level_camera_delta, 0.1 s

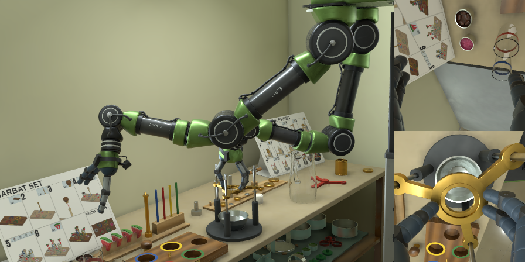R 102 562 1759, 1 100 1, 89 -1 -45, 57, tips 0 -36 145, 12 39 147, -12 38 147. L -339 469 1437, -48 87 9, 49 35 -80, 126, tips 0 75 145, 12 -74 147, -12 -74 147. Base. Camera 744, -1 20 98, 100 5 0

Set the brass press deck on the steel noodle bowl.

R501535500500500500485t500529491i500476495m500477495 L500500500500500500500 B500500500
